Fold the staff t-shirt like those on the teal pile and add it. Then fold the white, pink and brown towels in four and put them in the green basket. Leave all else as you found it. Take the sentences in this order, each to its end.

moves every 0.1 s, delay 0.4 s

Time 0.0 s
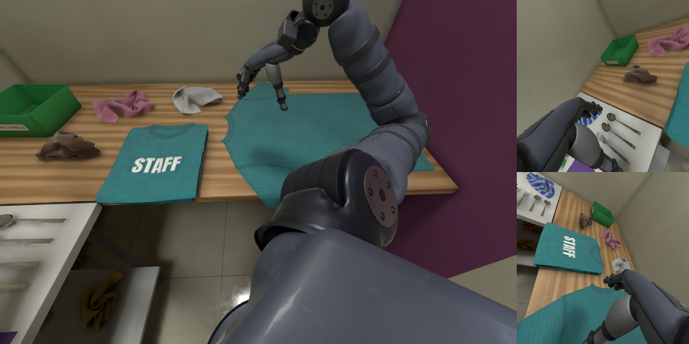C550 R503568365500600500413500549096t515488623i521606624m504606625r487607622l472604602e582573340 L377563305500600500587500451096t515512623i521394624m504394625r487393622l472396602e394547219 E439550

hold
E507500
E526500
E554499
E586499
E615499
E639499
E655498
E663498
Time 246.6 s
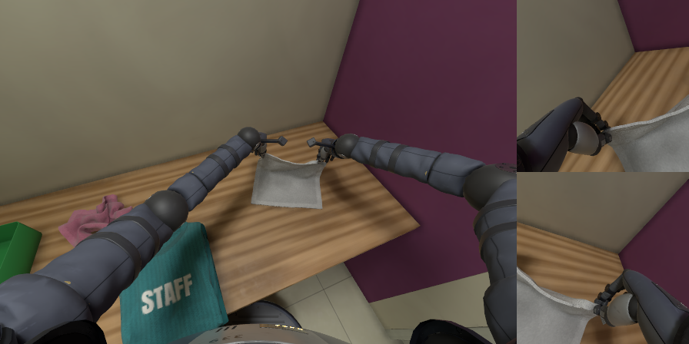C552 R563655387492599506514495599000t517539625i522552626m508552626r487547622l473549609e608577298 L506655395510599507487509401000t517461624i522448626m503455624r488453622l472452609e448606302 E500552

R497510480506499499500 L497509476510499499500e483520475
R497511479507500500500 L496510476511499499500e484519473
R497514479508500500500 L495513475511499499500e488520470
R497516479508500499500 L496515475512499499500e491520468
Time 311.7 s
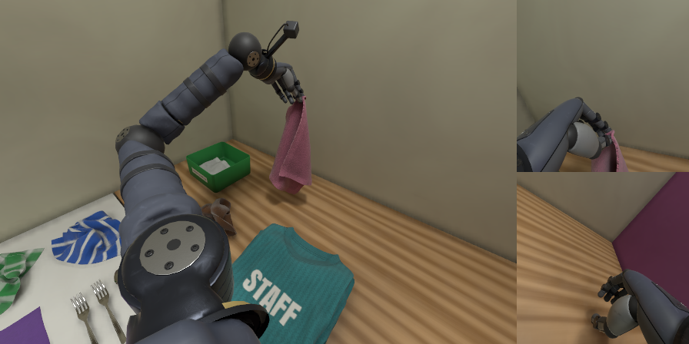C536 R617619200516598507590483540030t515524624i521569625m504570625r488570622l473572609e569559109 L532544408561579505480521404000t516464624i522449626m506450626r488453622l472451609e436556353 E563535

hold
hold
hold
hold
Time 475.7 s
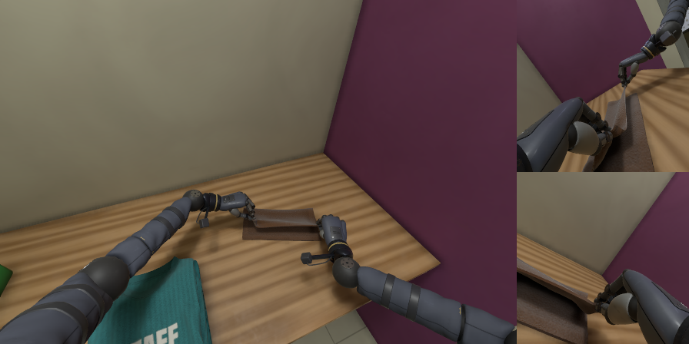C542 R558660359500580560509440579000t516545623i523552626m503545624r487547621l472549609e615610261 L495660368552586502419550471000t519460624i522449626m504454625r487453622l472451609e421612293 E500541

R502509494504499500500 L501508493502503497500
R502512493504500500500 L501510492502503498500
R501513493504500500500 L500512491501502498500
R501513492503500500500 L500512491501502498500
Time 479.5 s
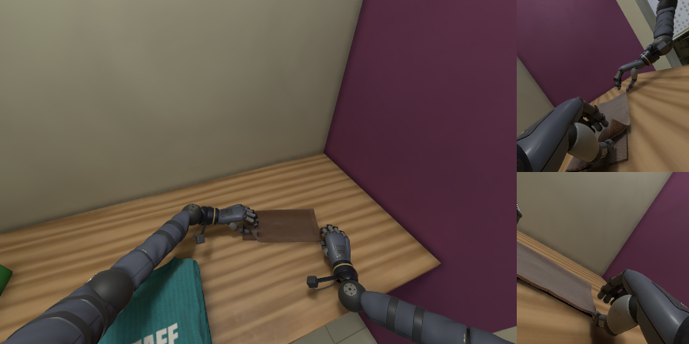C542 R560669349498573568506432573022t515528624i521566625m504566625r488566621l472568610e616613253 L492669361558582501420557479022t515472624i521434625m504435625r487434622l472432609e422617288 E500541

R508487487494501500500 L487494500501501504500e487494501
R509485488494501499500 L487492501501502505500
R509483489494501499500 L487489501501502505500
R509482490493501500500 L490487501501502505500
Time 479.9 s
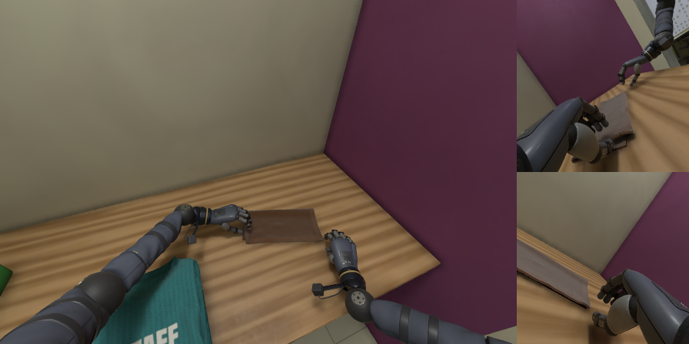C542 R563666343499576565507435576022t515528624i521566625m504566625r488566621l472568610e621608249 L486668360557582501420557480022t515472624i521434625m504435625r487434622l472432609e418616287 E500541

R509482490493501500500 L493487501500502505500
R510482489493502500500 L497487502500502506500
R510482488492502500500 L499488502501502506500
R510482489492501500500 L502487501501502506500
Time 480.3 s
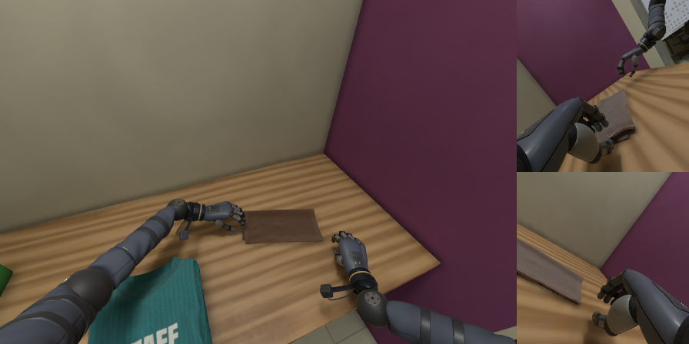C542 R567661338501581559507441581022t515528624i521566625m504566625r488566621l472568610e625602248 L481665361552585501416552482022t515472624i521434625m504435625r487434622l472432609e414614288 E500541

R510482490493501500500 L503488501500502506500
R509482491493501499500 L505488503500502506500
R509483491493501500500 L506488503500502506500
R509483492493501500500 L508488503500502505500
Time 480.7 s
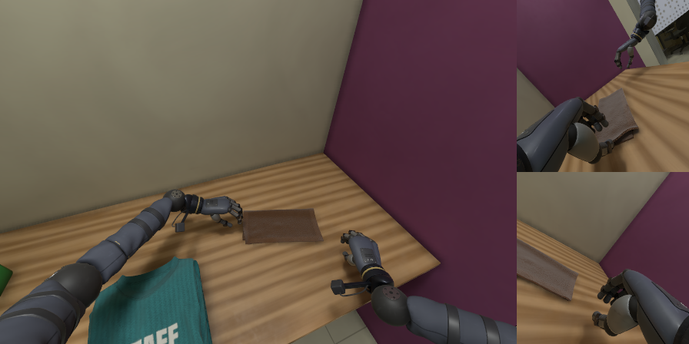C542 R571652332502588548509452587022t515528624i521566625m504566625r488566621l472568610e632590246 L479659361544590501411544486022t515472624i521434625m504435625r487434622l472432609e409609289 E500541

R509483493494501500500 L508489503500502505500
R508484494494502500500 L510489504500502505500
R508486495495502500500 L510490504500501505500
R507487496495501500500 L510491504500501504500
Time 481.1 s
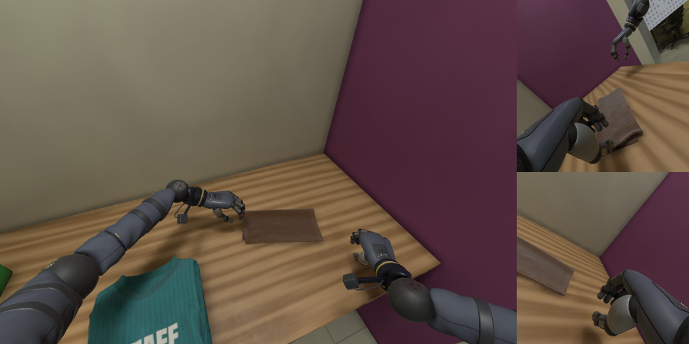C542 R576644328503592538511461592022t515528624i521566625m504566625r488566621l472568610e636580245 L481653362536593499407535488022t515472624i521434625m504435625r487434622l472432609e409605293 E500541

R506488496495500500500 L510492504500502503500
R505489497496500500500 L509493504500501503500
R505491497497501500500 L508494503501501503500
L505497501
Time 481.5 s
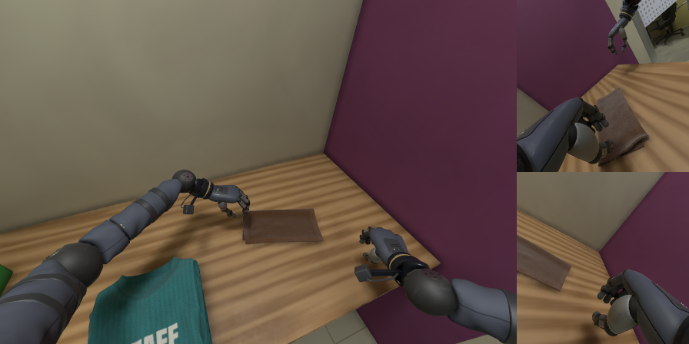C542 R579638325504595532513468594022t515528624i521566625m504566625r488566621l472568610e638574244 L484649364529596499405529490022t515472624i521434625m504435625r487434622l472432609e411603296 E500541

hold
hold
R500500500
R500500500
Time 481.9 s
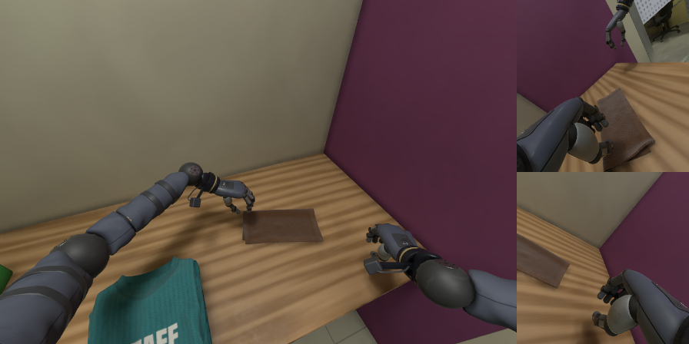C542 R581633323504597525514474596022t515528624i521566625m504566625r488566621l472568610e639567243 L488646365525597499403524492022t515472624i521434625m504435625r487434622l472432609e414600300 E500541

L503501501t500509500i500492500m500491500r500491500l500491500e501497503
L509501501500500501500t500510500i500490500m500490500r500490500l500490500
L514501501500500503500
L517502501500501503500
L519503502501501503500
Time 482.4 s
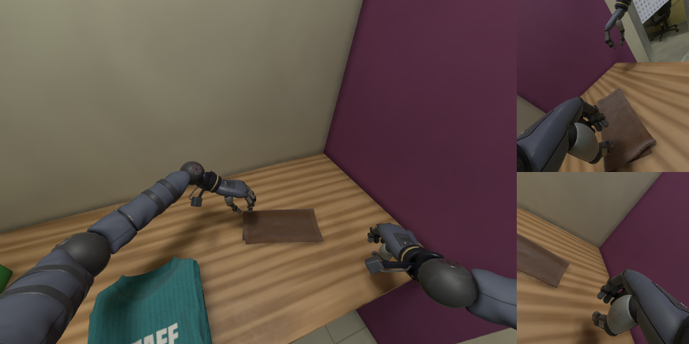C542 R581633323504597525514474596022t515528624i521566625m504566625r488566621l472568610e639567243 L489646366525597499403524492025t515473624i521433625m504433625r487432622l472431609e414599300 E500541

L520505502501501504500
L522506502500501504500
L522508502501501504500
L523509502501501505500
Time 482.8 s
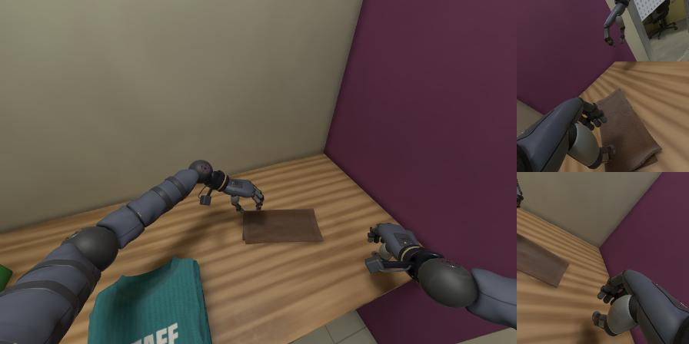C542 R581633323504597525514474596022t515528624i521566625m504566625r488566621l472568610e639567243 L495646366521598499402520494042t515481624i521425625m504425625r487424622l472423609e419598303 E500541

L523511502501501505500
L522512501501501505500
L520513501501501504500
L519513501501501504500
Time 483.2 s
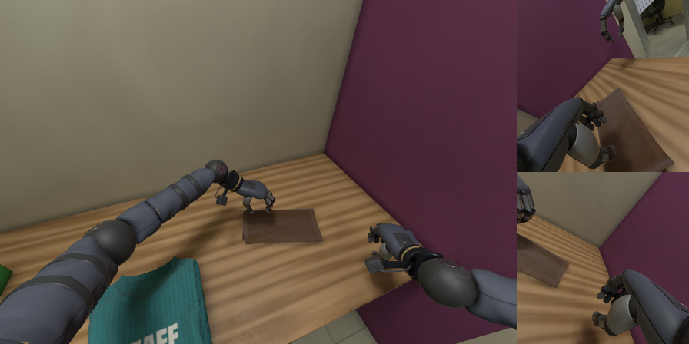C542 R581633323504597525514474596022t515528624i521566625m504566625r488566621l472568610e639567243 L505650367514599499401514495042t515482624i521424625m504425625r487424622l472423609e428598306 E500541

L518516501500501504500
L516518501500500503500
L515520500500500503500
L513520499500501503500e524497501
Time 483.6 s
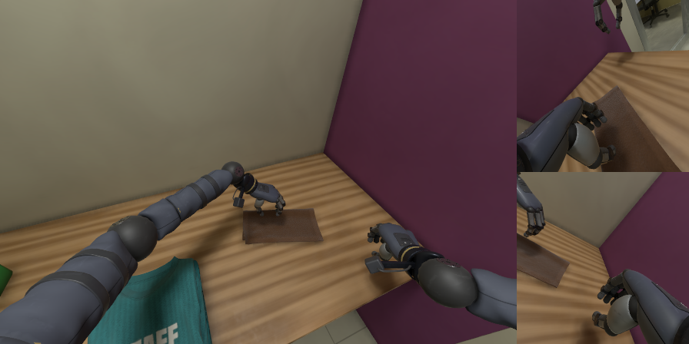C542 R581633323504597525514474596022t515528624i521566625m504566625r488566621l472568610e639567243 L514655368507600500400507497042t515482624i521424625m504425625r487424622l472423609e439597308 E500541

L511519500500501502500e524494501
L509517501500500502500e524495499
L507514501500500502500e523496499
L505510500e517497499
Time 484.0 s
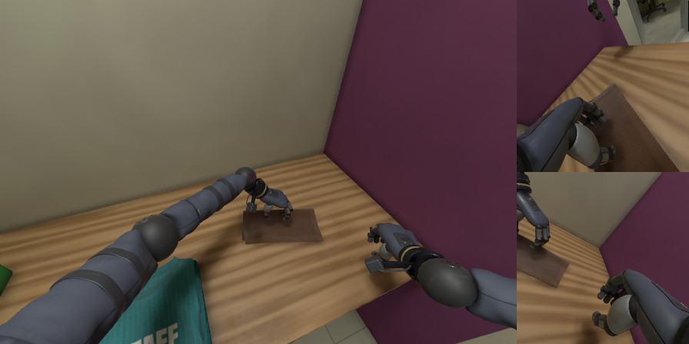C542 R581633323504597525514474596022t515528624i521566625m504566625r488566621l472568610e639567243 L520663368503600499400503498042t515482624i521424625m504425625r487424622l472423609e450596309 E500541

hold
hold
hold
L500503500
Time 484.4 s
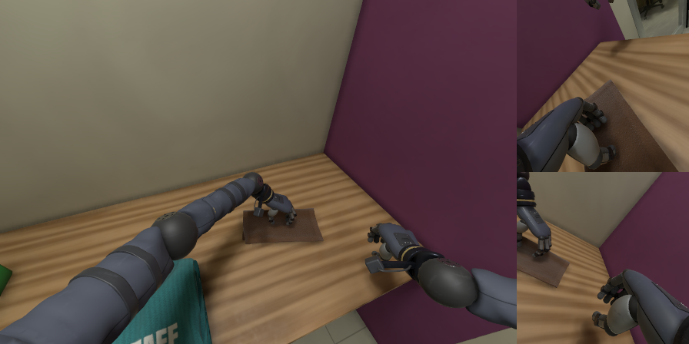C542 R581633323504597525514474596022t515528624i521566625m504566625r488566621l472568610e639567243 L523669368500600499400500498042t515482624i521424625m504425625r487424622l472423609e460594308 E500541

L500507500
L500508500
L500507500
L500505500
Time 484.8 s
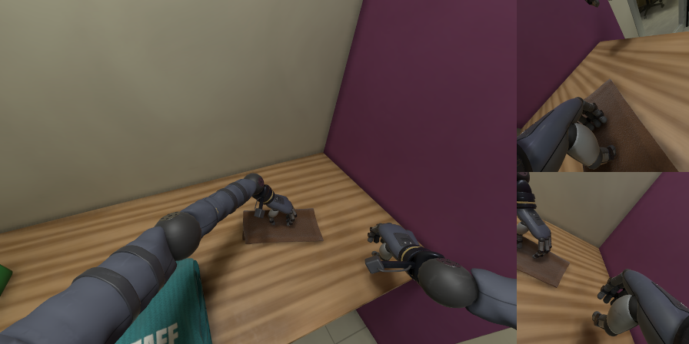C542 R581633323504597525514474596022t515528624i521566625m504566625r488566621l472568610e639567243 L523669368500600499400500498042t515482624i521424625m504425625r487424622l472423609e461595308 E500541

L500504500
L500504500
L500504500
hold
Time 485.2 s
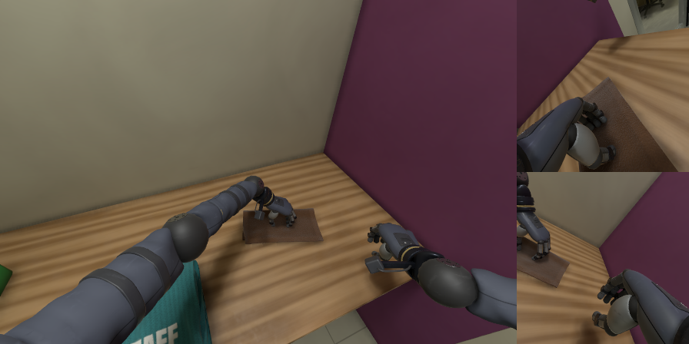C542 R581633323504597525514474596022t515528624i521566625m504566625r488566621l472568610e639567243 L523672368500600499400500498042t515482624i521425625m504425625r487424622l472423609e464594307 E500541

L499504500
hold
Lt499500500m500499501
hold
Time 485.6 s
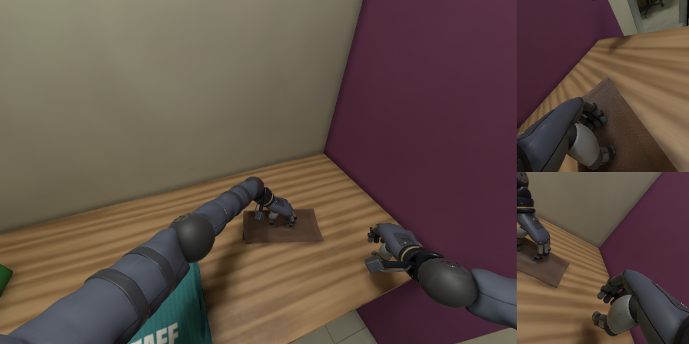C542 R581633323504597525514474596022t515528624i521566625m504566625r488566621l472568610e639567243 L523673368500600499400500498042t515482624i521425625m504425625r487424622l472423609e468593307 E500541

hold
L499504500t500495500i500505500m500505500r500506500l500505500
hold
Li500505500m500505500r500506500l500505500
L498505500t500495500i500505500m500505500r500506500l500505500
L498505499i500505500m500505500r500506500l500505500
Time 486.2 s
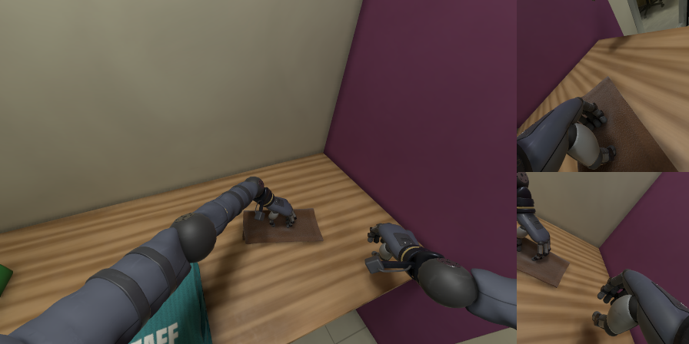C542 R581633323504597525514474596022t515528624i521566625m504566625r488566621l472568610e639567243 L524673368501600500400501498041t515482624i521426625m504426625r487425622l472423609e469593307 E500541

Lt500495500i500505500m500505500r500506500l500505500
Lt500495500i500506500m500505500r500506500l500505500
Lt500494500i500506500m500505500r500506500l500505500
Lt500494500i500506500m500505500r500506499l500506500
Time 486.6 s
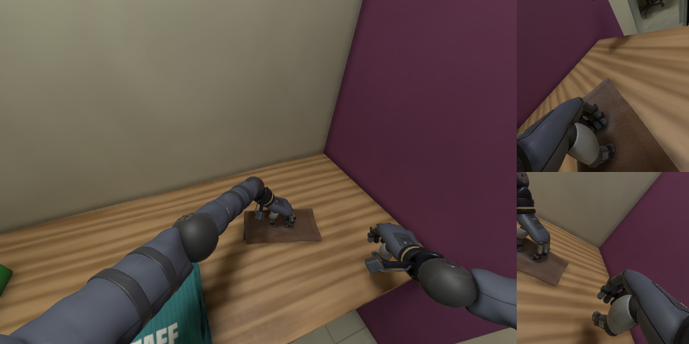C542 R581633323504597525514474596022t515528624i521566625m504566625r488566621l472568610e639567243 L524673368501600500400501498031t515478625i521431626m504432625r487433622l472431609e470593307 E500541

Lt500493499i500506499m500505500r500507499l501506500
Lt500493499i500506499m500504500r500506500l501506500
Lt500493499i500506499m500504500r500505500l500506500
Lt500494500i500504500m500504500r500505500l500505500
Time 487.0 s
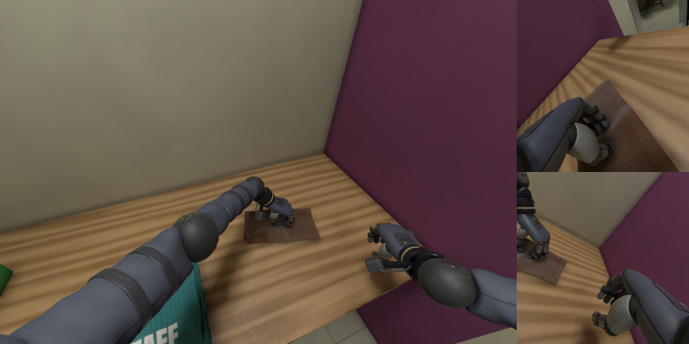C542 R581633323504597525514474596022t515528624i521566625m504566625r488566621l472568610e639567243 L524673368500600500400500498022t515475625i521437626m504438625r487440622l472437609e470593307 E500541

Lt500498500i500504500m500504500r500506500l500505500
Li500505500m500505500r500506500l500506500
Li500506500m500505500r501505499l500506500
Li500506500m500505500
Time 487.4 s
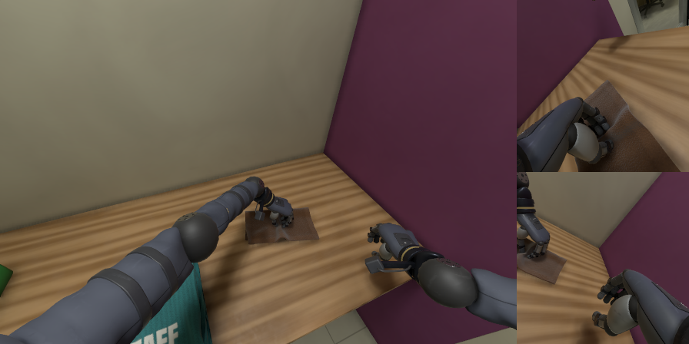C542 R581633323504597525514474596022t515528624i521566625m504566625r488566621l472568610e639567243 L524673368500600500400500498014t515471625i521442625m504443625r487446622l472444609e470593307 E500541

Li500507499m500505500
Li500507498m500506499
Lt501487497i499507497m500503498r500501500
Lt503471491i498513494m501507496
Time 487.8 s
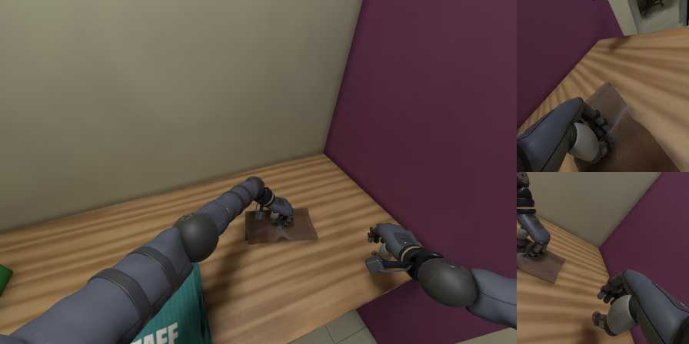C542 R581633323504597525514474596022t515528624i521566625m504566625r488566621l472568610e639567243 L524673368500600500400500498011t515473625i521446626m504447626r488452622l472451610e469593307 E500541

Lt505458482i497520490m501510494
Lt506456479i498522489m501511494
Li498523489
Lt506458479i497523488m500512494
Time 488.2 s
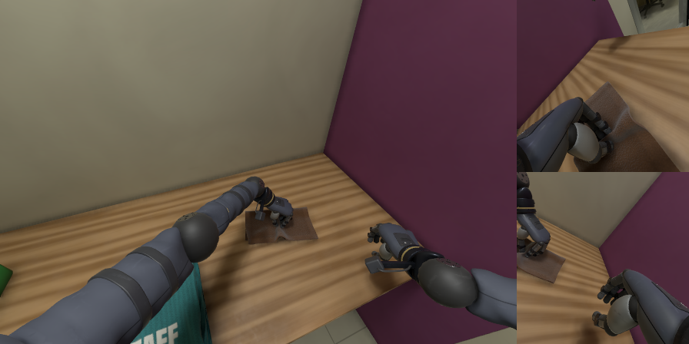C542 R581633323504597525514474596022t515528624i521566625m504566625r488566621l472568610e639567243 L524673368500600500400500498007t514471625i521450625m504449625r488453622l472452609e470593307 E500541

Li497524488m500513494
Lt506457478i497524487
L498505500m504513494
Lt507456478
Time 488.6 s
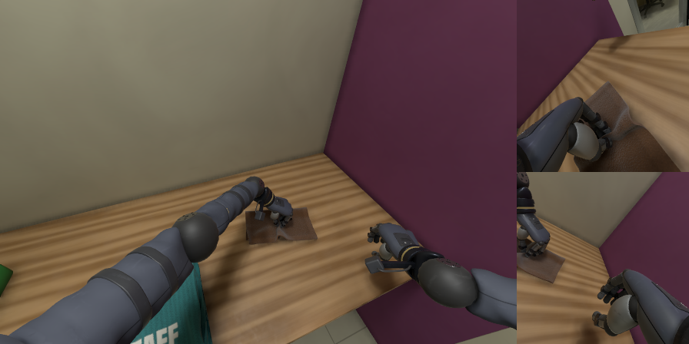C542 R581633323504597525514474596022t515528624i521566625m504566625r488566621l472568610e639567243 L524673368500600500400500498003t514468625i521450625m504449625r488453622l472452609e470593307 E500541

hold
hold
hold
hold
